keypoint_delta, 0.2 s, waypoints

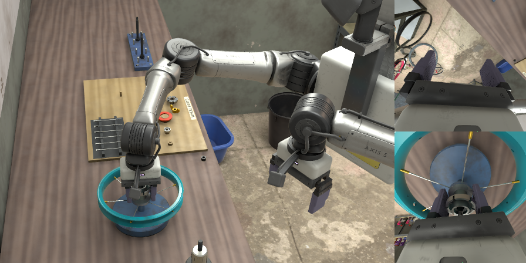R -102 897 938, 0 100 -1, -99 0 -16, 48. L 230 690 748, 0 100 0, -64 0 77, 94. Base. Camera 1830, 3 60 80, 100 -5 0

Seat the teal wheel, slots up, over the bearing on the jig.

R501504498489500504508500507 L500500500 B500500500
